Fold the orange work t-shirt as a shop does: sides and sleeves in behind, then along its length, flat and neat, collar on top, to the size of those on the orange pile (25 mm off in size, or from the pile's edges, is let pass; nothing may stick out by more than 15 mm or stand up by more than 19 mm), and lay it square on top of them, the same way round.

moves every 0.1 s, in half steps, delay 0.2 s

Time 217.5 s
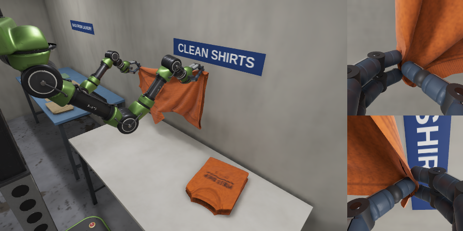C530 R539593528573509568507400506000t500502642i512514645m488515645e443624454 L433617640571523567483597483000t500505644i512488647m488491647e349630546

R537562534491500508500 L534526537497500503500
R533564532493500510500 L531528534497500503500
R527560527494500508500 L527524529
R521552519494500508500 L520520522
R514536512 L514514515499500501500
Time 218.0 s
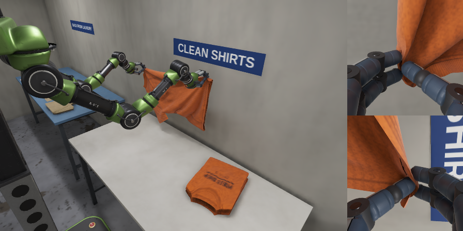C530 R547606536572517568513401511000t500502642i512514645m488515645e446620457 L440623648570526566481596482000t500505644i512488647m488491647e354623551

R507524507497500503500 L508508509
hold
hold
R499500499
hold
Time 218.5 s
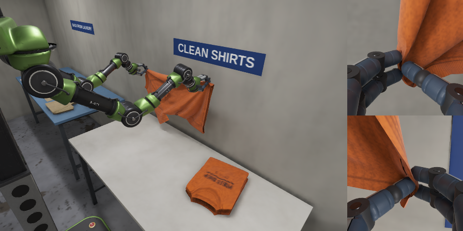C530 R549611538571520567515402513000t500502642i512514645m488515645e447619458 L443625650570527566480596481000t500505644i512488647m488491647e355621552

hold
hold
hold
R497496497
L496498498
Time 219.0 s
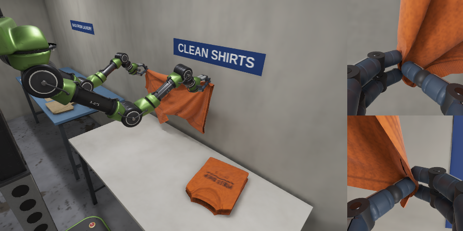C530 R549612538571520567515402513000t500502642i512514645m488515645e447618458 L443625650570527566480596481000t500505644i512488647m488491647e355621552

hold
R499496496
hold
hold
hold
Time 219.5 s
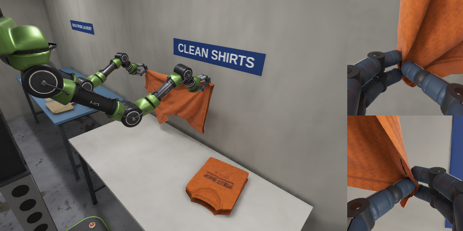C530 R549611538571520567515402513000t500502642i512514645m488515645e447618458 L443625650570527566480596481000t500505644i512488647m488491647e355621552

hold
hold
hold
hold
hold
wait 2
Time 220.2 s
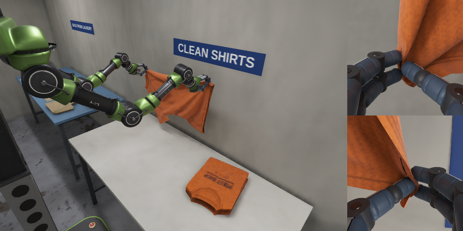C530 R549611538571520567515402513000t500502642i512514645m488515645e447618458 L443625650570527566480596481000t500505644i512488647m488491647e355621552

hold
L497498497
R493498495 L495500494
R490500493499500501500 L492502491
R484504485 L485504487499500501500
R477510478 L478508479
R469516469499500501500 L469514472497500503500
R463520463497500503500 L462520465496500504500
R456528456 L455528457494500505500
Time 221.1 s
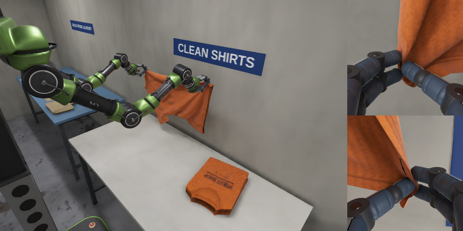C530 R547613536571521567516402514000t500502642i512514645m488515645e445622456 L441627648570528566480596480000t500505644i512488647m488491647e353624550

R451534453496500504500 L451534453495500507500
R448542450494500505500 L447540451495500507500
R448548450494500505500 L445546450494500505500
R448554450493500507500 L447550451494500505500
R449556451494500508500 L449552451494500505500
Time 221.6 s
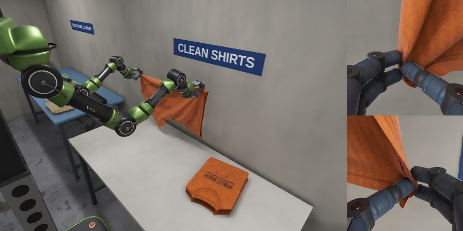C530 R538619527570525566519403517000t500502642i512514645m488515645e437631450 L431634639569533565476594477000t500505644i512488647m488491647e347632544

R449558451494500508500 L451554453494500505500
R451560453494500508500 L451556453494500505500
R451560453493500507500 L451556453494500505500
R452560454493500507500 L451556453495500507500
R452560454493500507500 L451556453495500507500
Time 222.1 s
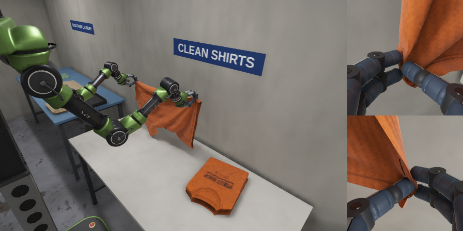C530 R528632518569532565524405521000t500502642i512514645m488515645e428639443 L421645630567539563472592473000t500505644i512488647m488491647e339641535

R452560454493500507500 L452556454493500507500
R452560454493500507500 L452556454493500507500
R454560453493500507500 L452556454494500505500
R454560453495500507500 L452558454494500505500
R454560453495500507500 L452560454494498505500
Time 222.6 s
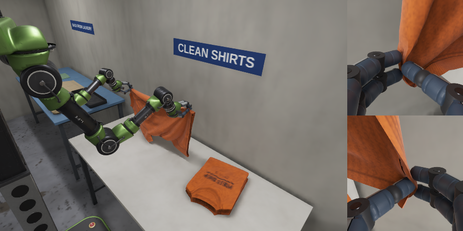C530 R519644509567538563528408526000t500502642i512514645m488515645e419645436 L412657621565545561468590469000t500505644i512488647m488491647e332646526

R454562456495500507500 L454560456494498505500
R454562456493500507500 L454560456494500505500
R454562456493500507500 L454560456494500505500
R454564456493500507500 L454560456495500507500
R454564456494500505500 L454560456495500507500
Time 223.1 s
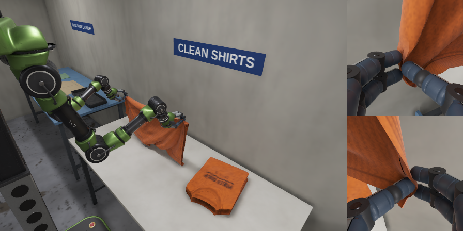C530 R509657500565544562533410530000t500502642i512514645m488515645e408650430 L403669612563549560464587466000t500505644i512488647m488491647e324650516

R454564456494500505500 L454560456495500507500
R454562456494500505500 L454560456494500505500
R454562456493500507500 L454560456494500505500
R454562456493500507500 L455558457493500507500
R454562456494500508500 L455558457493500507500
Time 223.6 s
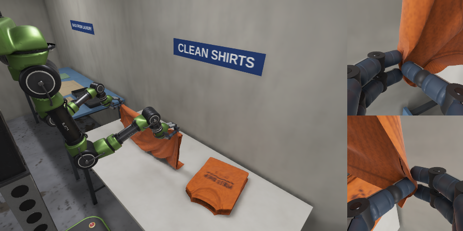C530 R500671491563550560536413534000t500502642i512514645m488515645e398653423 L393682603561554558461584463000t500505644i512488647m488491647e317653507

R454564456494500508500 L455556457493500507500
R455562454493500507500 L455558457493500507500
R455562454493500507500 L455558457493500507500
R455562454493500507500 L455558457494500508500
R454564456493500507500 L455558457494500508500
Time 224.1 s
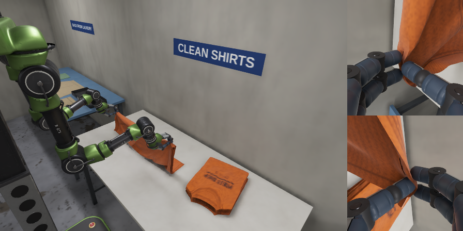C530 R491684482560556557541417538000t500502642i512514645m488515645e388654418 L385694595558560555457580458000t500505644i512488647m488491647e312654499

R454564456493500507500 L455556457494500508500
R454562456493500507500 L456556459493500507500
R454562456494500508500 L456556459493500507500
R454562456494500508500 L456556459493500507500
R454562456494500508500 L456556459493500507500
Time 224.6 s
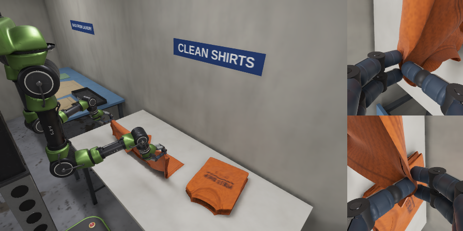C530 R482697474557561554544421542000t500502642i512514645m488515645e379653413 L376706587555565552453576455000t500505644i512488647m488491647e307653492

R454562456491500508500 L456556459493500507500
R454562456491500508500 L456556459494500508500
R454562456491500508500 L458554460494498508500
R454564456491502508500 L459552459494498508500
R454562456491502508500 L460552460493500507500
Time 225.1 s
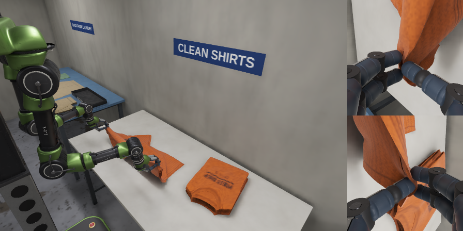C530 R473710465554567551549426546000t500502642i512514645m488515645e372652410 L367718578552571549449571451000t500505644i512488647m488491647e304653486

R452562454490500510500 L459552459493500507500
R452560454490500510500 L459550462493500507500
R452560454491500511500 L459548462491500508500
R452560454491500511500 L460548463493500510500
R455560454488500511500 L460548463494500508500
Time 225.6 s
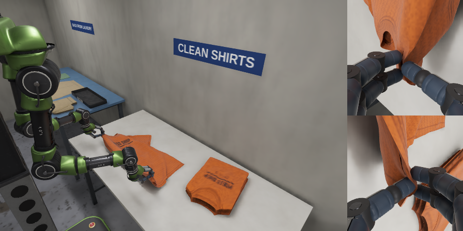C530 R463723456549574546554432550000t500503642i512514645m488515645e366651409 L359729571548575545446566448000t500505644i512488647m488491647e302652481

R454560456488500511500 L462546465494500508500
R454558456488500511500 L462544465493500507500
R456552459488500511500 L466540466493500507500
R463546463490500510500i500482492 L470536471494500505500
R470538471491500508500 L477528478494500505500
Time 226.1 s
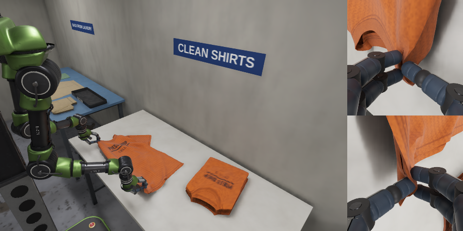C530 R454736447543580541558440555000t500503641i512514645m488515645e363650409 L351738563544580541442560445000t500505644i512488647m488491647e301651478

R475530476 L481522482
R481522482496500504500 L486516488
R488514487 L490510490
R493508493497500503500 L495504494500500503500
hold
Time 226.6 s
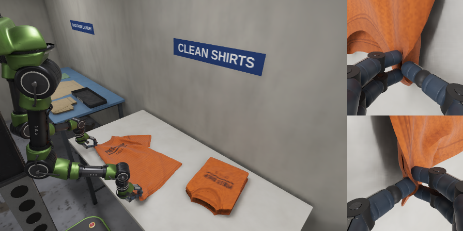C530 R448743442539584537561446558000t500503641i512514645m488515645e362650410 L347744559541582539440557443000t500505644i512488647m488491647e301651477

R499500499 L499500499
hold
hold
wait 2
R501500501 L500500500
hold
